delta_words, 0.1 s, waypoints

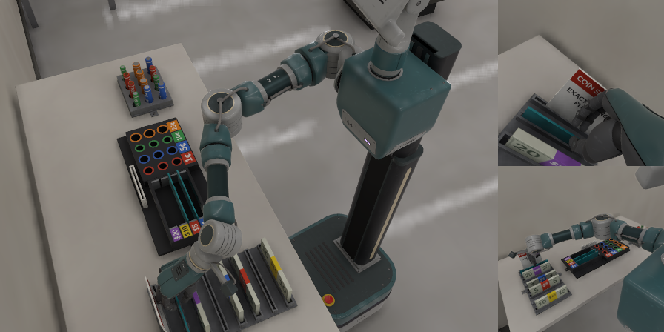R -153 1103 458, -6 100 -2, -92 -6 -39, 13, tips 15 33 125, 24 61 125, 6 61 125, -10 40 66, -22 39 60. Base. Camera 1179, 1 79 61, 100 -1 0

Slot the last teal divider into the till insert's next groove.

R down 5 tipaway 0 close 7t500505500i500496500m500496500r500500500l501500500 B500500500
